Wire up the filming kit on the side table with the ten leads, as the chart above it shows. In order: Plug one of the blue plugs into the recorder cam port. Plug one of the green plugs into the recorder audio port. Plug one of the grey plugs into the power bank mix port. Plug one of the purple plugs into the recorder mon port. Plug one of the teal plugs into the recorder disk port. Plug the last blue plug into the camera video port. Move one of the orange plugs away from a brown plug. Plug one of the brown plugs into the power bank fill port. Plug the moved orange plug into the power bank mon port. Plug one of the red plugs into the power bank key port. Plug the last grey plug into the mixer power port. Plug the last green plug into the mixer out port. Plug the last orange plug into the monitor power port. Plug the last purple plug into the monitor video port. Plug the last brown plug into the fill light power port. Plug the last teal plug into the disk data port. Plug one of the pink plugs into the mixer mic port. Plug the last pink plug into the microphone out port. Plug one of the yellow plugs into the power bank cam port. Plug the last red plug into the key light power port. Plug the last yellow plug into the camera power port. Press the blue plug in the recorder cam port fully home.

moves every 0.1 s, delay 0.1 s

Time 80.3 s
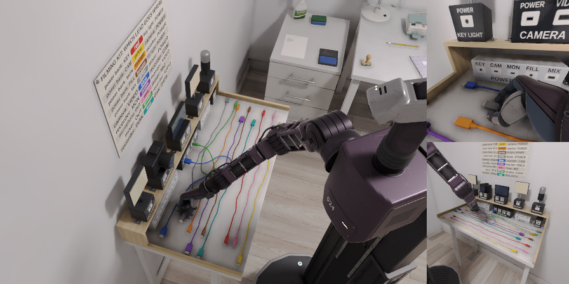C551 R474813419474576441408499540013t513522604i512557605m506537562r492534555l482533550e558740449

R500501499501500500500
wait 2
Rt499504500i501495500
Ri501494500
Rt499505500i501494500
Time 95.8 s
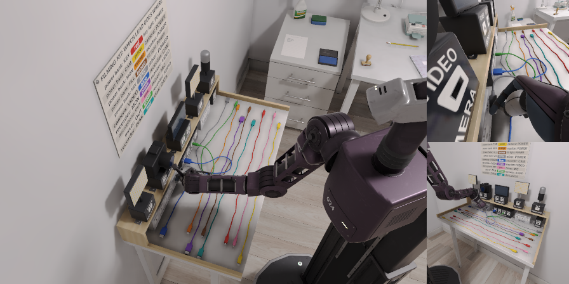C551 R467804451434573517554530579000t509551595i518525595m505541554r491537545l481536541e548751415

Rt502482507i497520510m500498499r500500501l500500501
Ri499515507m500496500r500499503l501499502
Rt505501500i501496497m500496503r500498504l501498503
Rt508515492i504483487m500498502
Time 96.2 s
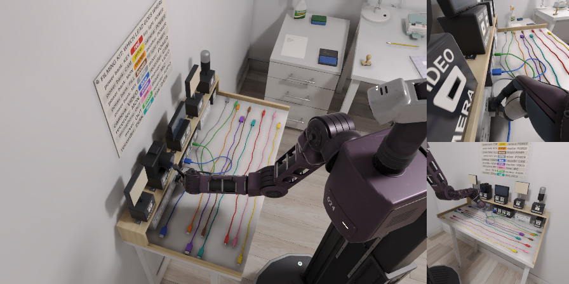C551 R468804451434573517554530579000t506542599i517538602m505538554r492536548l482535543e549751415

Rt509521488i504478483r500500501l500500501
Rt507516490i503487490m500500499r500501499l500501499
Rt507512493i502493495m500500499
R500499499t507511494i501495497r500501498
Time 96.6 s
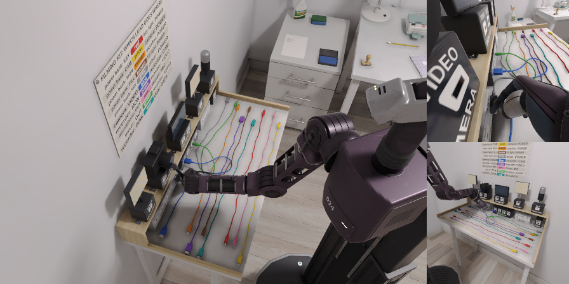C551 R467804451434573517553530579000t509551594i518525593m505539554r492536548l482535543e548751415

Rt503481510i496518512m500498508r500498507l501498507
Rt503481510r500498508
Ri497514508m500498507
Rt505487506
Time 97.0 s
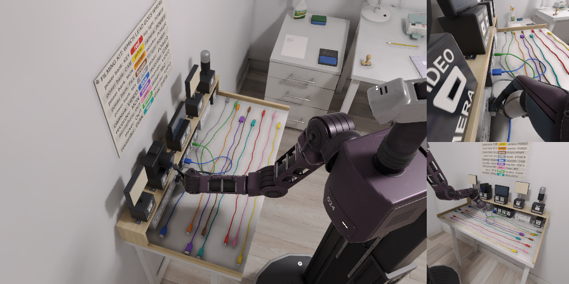C551 R468803451434573517554530579000t506544600i515537603m505537561r492534555l482533550e549751415

Rt506490505i500506502
Rt507492504
Rt507494504i499503501
Rt509502500i501493497m500500499r500500499l500500499
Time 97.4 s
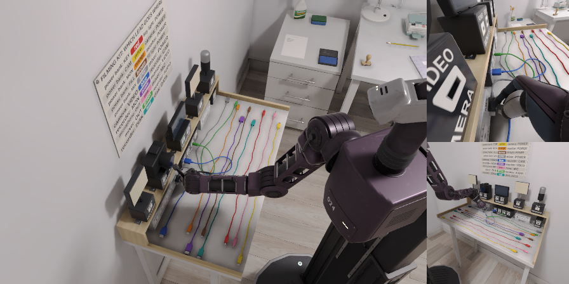C551 R467803451434573517553531579000t507539602i515540604m505537562r492534555l482533550e548751415

Rt508518491i504480489m500500497r500500497l500500498
Rt510529481i506470478
Rt510527482m500500497r500500498l501500498
Rt509521486i505482485m500500497r500500498l501500498
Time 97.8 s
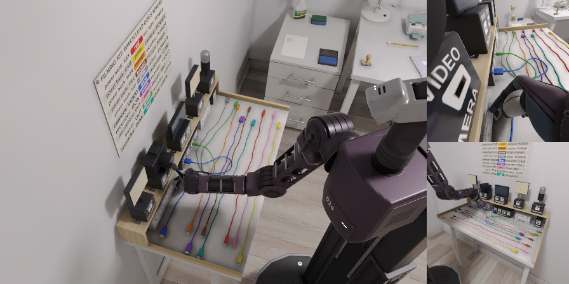C551 R467803451434573517553530579000t508548598i517525597m505537560r492534553l482533549e548751415

Rt508519488i502490491m500500498r500500498
Rt508517490i502493494m500500498r500500498l500500498
Rm500500498r500500498l500500498
Rt506507497i500501501m500500498r500500498
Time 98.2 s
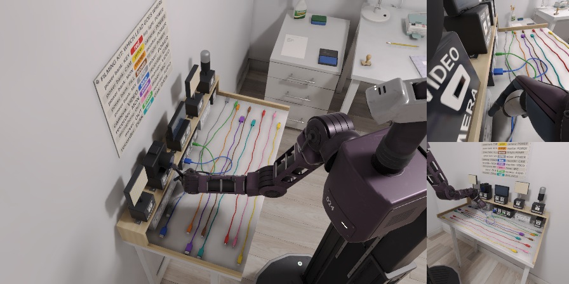C551 R467804451434573517553530579000t510552596i518520594m505541558r492534550l482533546e548751415

Rt503500501i499506505m500500498r500500498l500500498
Rt503494503i499512508m500500498r500501498
Rt502488505i498516509r500501498l500501498
Rt502488505i500514507m500499499l500501499
R501499499t502489504m500498500r499501500l500501500
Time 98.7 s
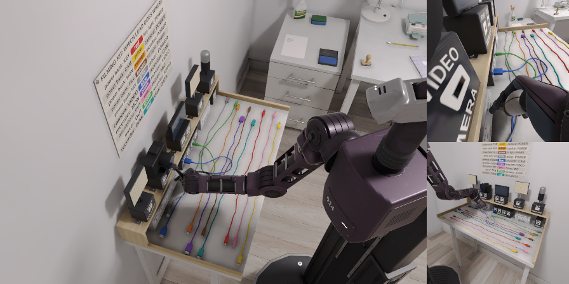C551 R467804451434573517553530579000t508546599i516531601m505541557r492535548l482534543e548751415

R504499497t502488503i500511504m500497502r500500502l500500502
R508498495t501480503i500520505r500499503l500499502
R513496492t502476502i499526503m500498503r500499506l500499505
R516495488500497500500i499522502m500499503l500500503
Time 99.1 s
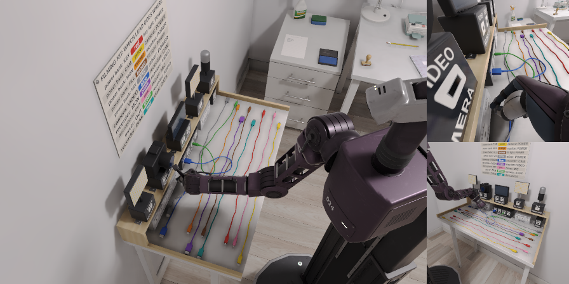C551 R468803450434573517553531579000t508535602i517541605m505539558r492534549l482534545e550751414

R516496481500488500500t502491500i499511499m500499503l500500503
R513496477501478500500i499504499m500499502r500500502
R508497475501470500500i498501499e534503520
R503498475501466500500t501500501i498500499l501500501e528498532
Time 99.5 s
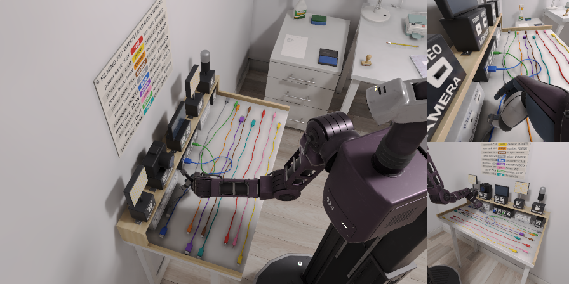C551 R474801442432573503536530588019t511517603i515561606m505537562r492534555l482533549e564754417

R500499476501465500500r500500501e521494535
R499500477500466500500e515491535
R499500478500465500500t501501501i499499500
R498499478500465500500t501501500
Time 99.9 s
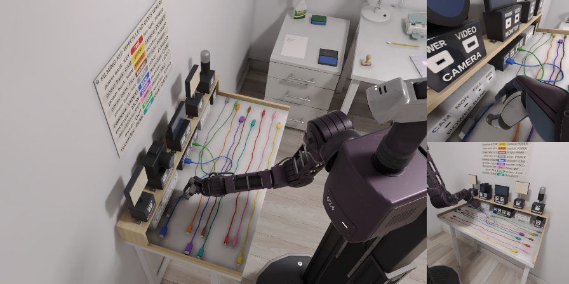C551 R475801431438573472491529595019t511517604i513561606m505537562r492534556l482533550e571751431

R495500478501465500500
R491501477500466500500
R487503478500469501500e474480533
R485504481500473501500
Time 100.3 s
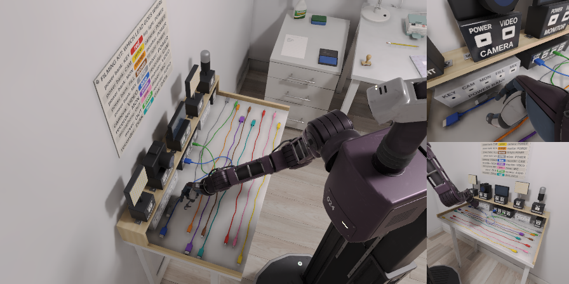C551 R473802421458574447448528580018t512518604i513561606m505537562r492534556l482533550e566745444

R487504487500481500500
R490502492500489500500
R494501496500495500500
hold
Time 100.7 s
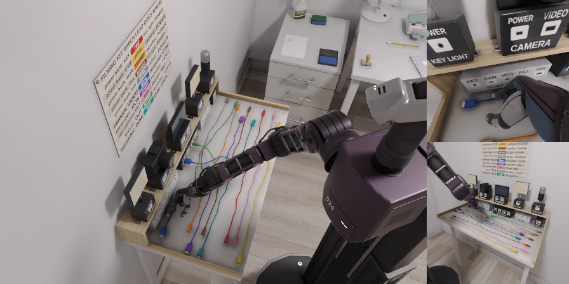C551 R469803416471573438430528566018t512518604i513561606m505537562r492534556l482533550e558741448

hold
hold
hold
R494502495
R488505490
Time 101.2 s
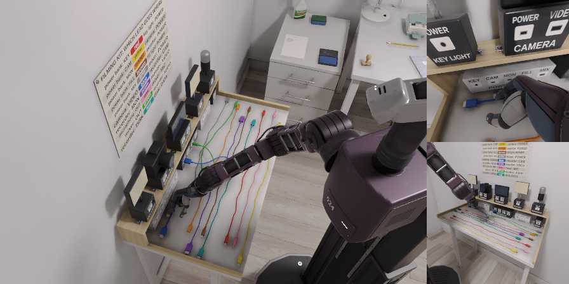C551 R469804416472573438430528565018t512518604i513561606m505537562r492534556l482533550e557740448

R482509485
R481512484
R486512488
R493512494501500500500
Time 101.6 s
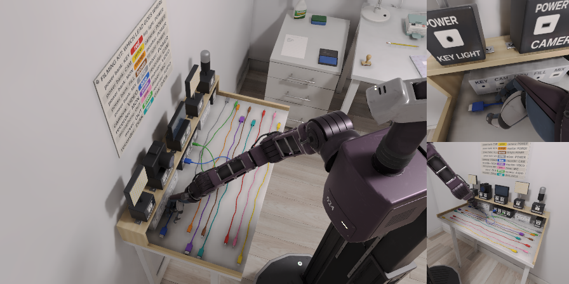C551 R462808410472573438430528565018t512518604i513561606m505537562r492534556l482533550e550743439

R499510498
R501507499
R506504498
R510502496
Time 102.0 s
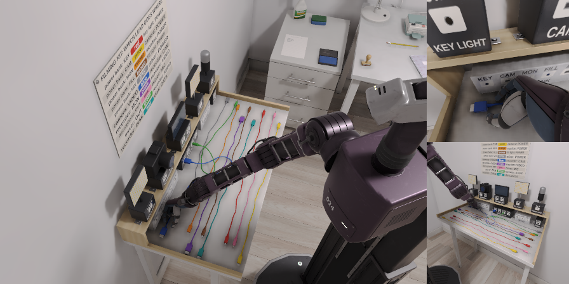C551 R461811409472574439430528565018t512518604i513561606m505537562r492534556l482533550e549744437

R513500495
R513499495
R514500495
R514500495
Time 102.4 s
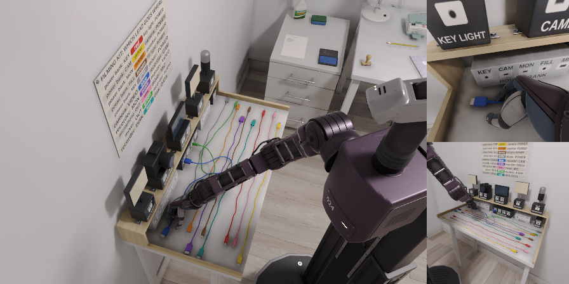C551 R466812408472574439430527565018t512518604i513561606m505537562r492534556l482533550e554746438

R514499495
R514499495
R512495496
R509491498500501501500
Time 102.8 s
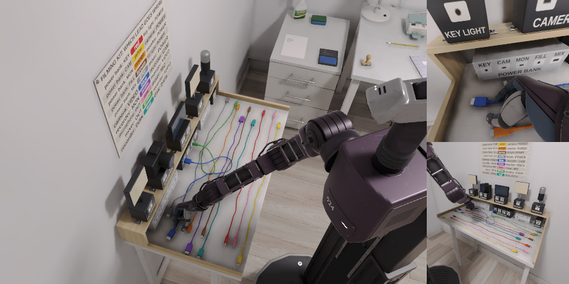C551 R471812406472574439430527566018t512518604i513561606m505537562r492534556l482533550e560747438

R504485507500504501500
R501482517501509501500e511498506
R500486528504518503500e516505494
R501493535505526504500
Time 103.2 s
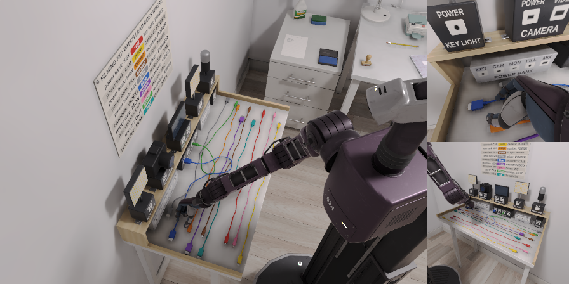C551 R472805411465574442435526572018t512518604i513561606m505537562r492534556l482533550e565747439

R502498535506528504500
R503499532506526503500
R502499525504519502500
R501500518503512501500
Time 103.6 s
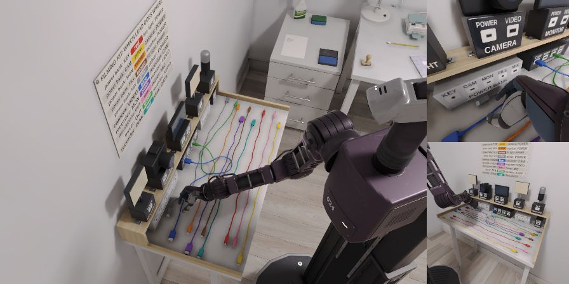C551 R473804426445575464464517592018t512518604i513561606m505537562r492534556l482533550e571752429

R500500509
R500500502
hold
hold
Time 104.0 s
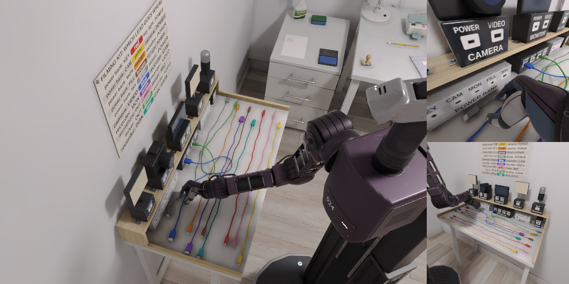C551 R472804429442576470471515594018t512518604i513561606m505537562r492534556l482533550e571752427

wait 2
R493502495502497500500t501495500i500505499
R486505490505494501500
R479509486510490503500t500496500i500504500e480500493
R477512484512488505500t500498500e478500491
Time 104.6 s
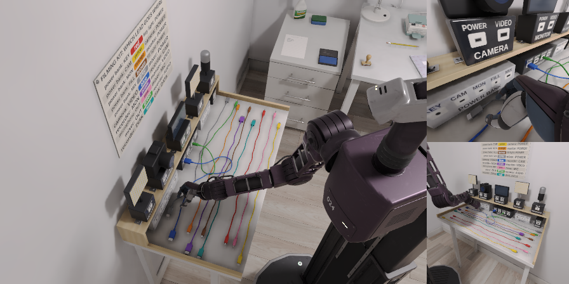C551 R469806427443576470465511593024t513514604i513565605m505537562r492534556l482533550e566753425

R482513488509490504500e482500490
R491513493504495502500e488501491
R497511497502498501500
R501509499
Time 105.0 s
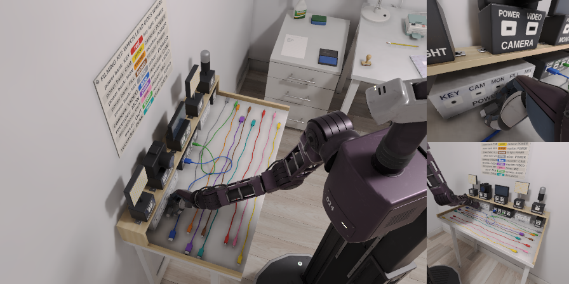C551 R462811423442577472455499589025t513513604i513566605m505537562r492534556l482533550e560753422

R505505499
R509502497
R513500495
R514499495
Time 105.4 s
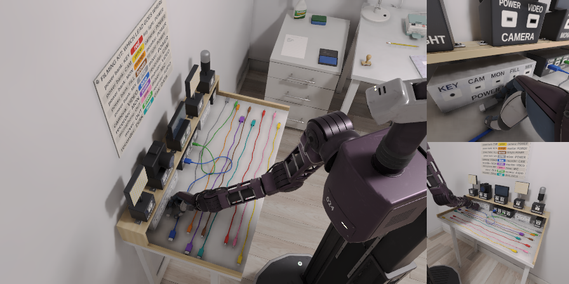C551 R465813422442577472454498589025t513513604i513566605m505537562r492534556l482533550e563753421

R514499495
R513497495
R509489496500499500500
R505483500500496500500
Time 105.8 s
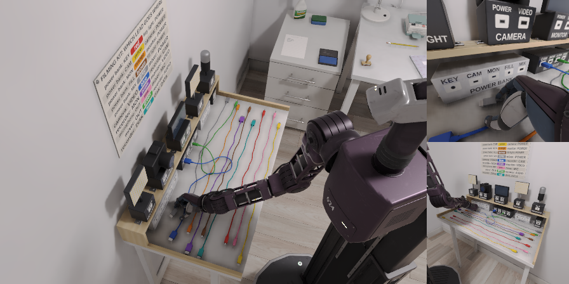C551 R470812421442577472454498589025t513513604i513566605m505537562r492534556l482533550e569754421

R500483509500487500500
R499489518500477500500
R499493523500470500500
R499496523500468500500
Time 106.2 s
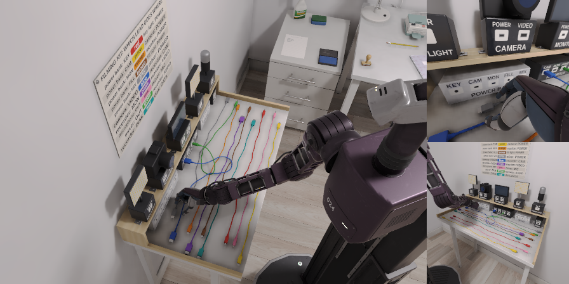C551 R470807424448577463440498580025t513513604i513565605m505537562r492534556l482533550e569750434

R499497523500470500500
R499497521500474500500
R499496518500481500500
R499497514500488499500
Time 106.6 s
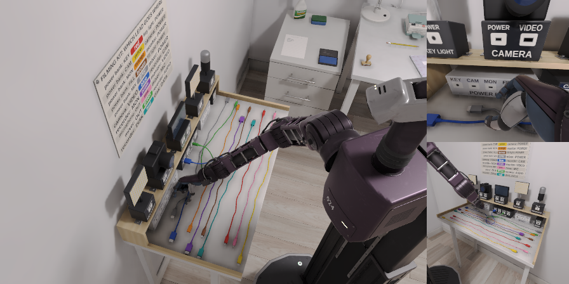C551 R471806433469577444411498546025t513513604i513565605m505537562r492534556l482533550e557732458

R500498507500494499500
hold
hold
hold
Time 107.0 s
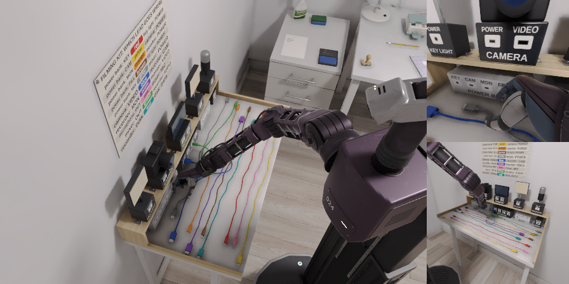C551 R471805436474577442408499539025t513513604i513565605m505537562r492534556l482533550e554729459

hold
Rt500505500i500495500
hold
Rt500505500i500495500
Rt500504500i500495500
